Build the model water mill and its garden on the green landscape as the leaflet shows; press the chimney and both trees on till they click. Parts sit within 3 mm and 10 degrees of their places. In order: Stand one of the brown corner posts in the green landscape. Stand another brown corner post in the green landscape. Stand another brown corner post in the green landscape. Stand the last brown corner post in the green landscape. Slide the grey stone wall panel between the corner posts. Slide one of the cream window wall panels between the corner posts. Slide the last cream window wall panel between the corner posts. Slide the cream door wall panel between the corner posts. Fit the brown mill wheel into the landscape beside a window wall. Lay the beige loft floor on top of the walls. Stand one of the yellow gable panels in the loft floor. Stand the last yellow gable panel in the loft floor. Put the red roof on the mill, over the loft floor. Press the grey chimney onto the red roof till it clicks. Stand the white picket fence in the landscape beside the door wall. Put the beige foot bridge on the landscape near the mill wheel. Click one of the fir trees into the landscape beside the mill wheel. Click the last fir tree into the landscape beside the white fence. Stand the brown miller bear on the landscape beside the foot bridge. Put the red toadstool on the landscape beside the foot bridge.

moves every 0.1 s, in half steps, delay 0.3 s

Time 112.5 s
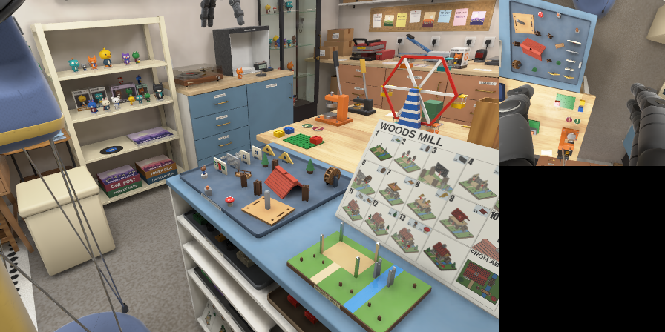C525 R477500560500600500429500570152t500408677i515590678m485590678e486397451

R509574426500506500500e548554439
R507572424500506500500e546554439
R503570424500506500500e546562437
R503570424500506500500e548572439
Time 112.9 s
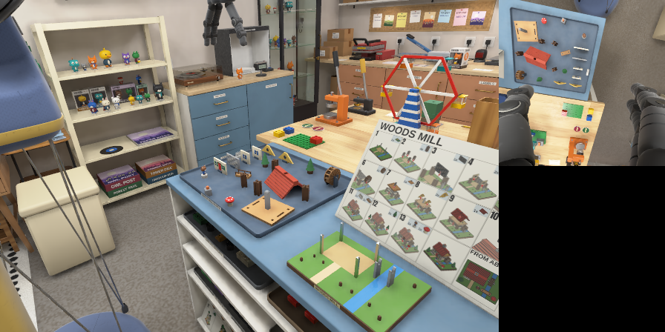C525 R479515543500600500432500573152t500408677i515590678m485590678e491399439

R505574424498506500500
R507572424498506500500
R505574424500506500500
R505572424500506500500
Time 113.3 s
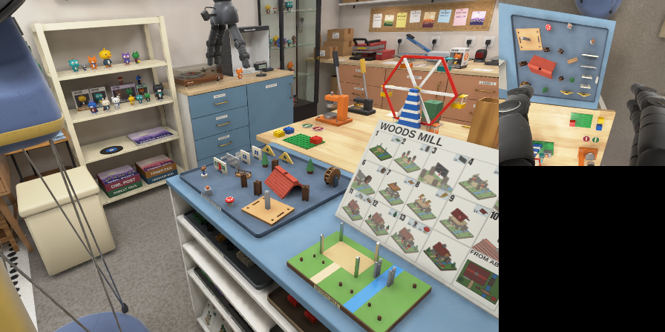C525 R481531527500600501435500576152t500408677i515590678m485590678e499409426

R505572424e524556437
R505570424500504500500
R503570426500506500500
R505566430
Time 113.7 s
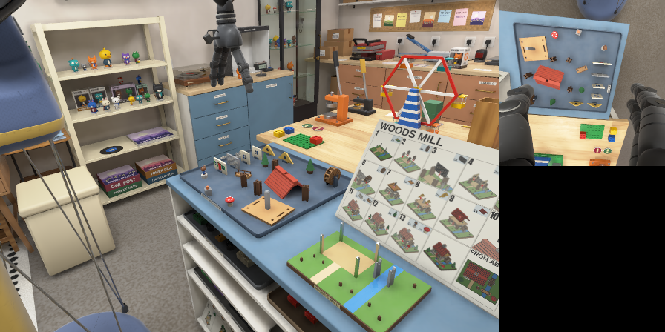C525 R484547511500600500439500579152t500408677i515590678m485590678e506420413

R504560440e520582435
R501546454e518578443
R500532468e509550460
R499514484e504526476
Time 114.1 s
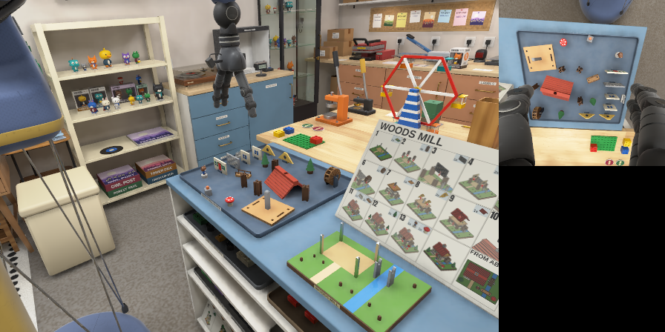C525 R486563494500600500441500581152t500408677i515590678m485590678e509430401

hold
hold
hold
hold
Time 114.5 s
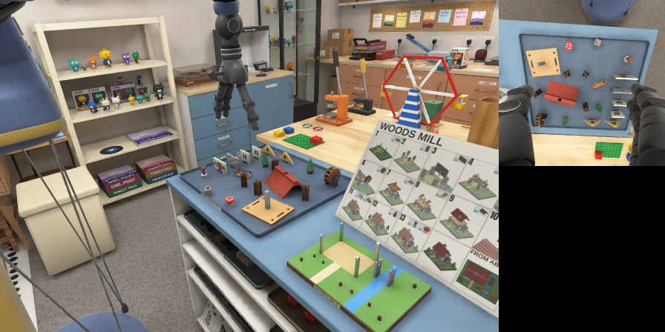C525 R486569488500600500441500581152t500408677i515590678m485590678e511439394

hold
R494498502
hold
R494496502
hold
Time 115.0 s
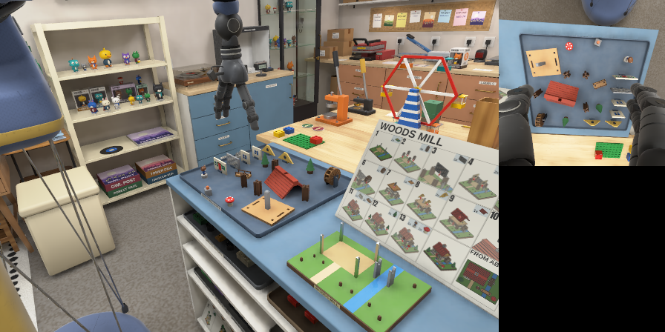C525 R486569488500600500441500581152t500408677i515590678m485590678e511439393

hold
hold
R506520494t500508500i500492500m500492500
R521544487t500512500i500488500m500488500
R535570480500504500500t500511500i500489500m500489500
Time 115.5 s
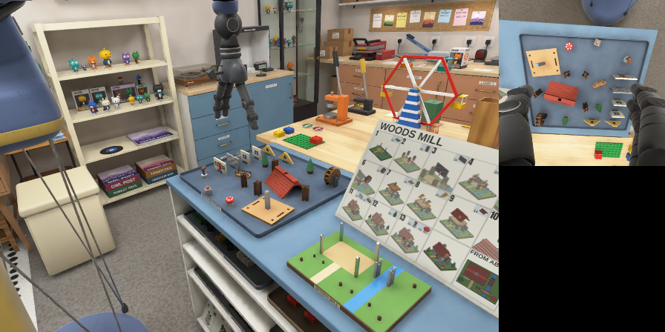C525 R486569488500600500441500581152t500408677i515590678m485590678e511439393

R546586477t500509499i500490499m500490499e507552480
R550594475500504498500t500507500i500489500m500489500
R548594477500506498500t500506500i500489500m500489500
R535592480t500506500i500488500m500488500
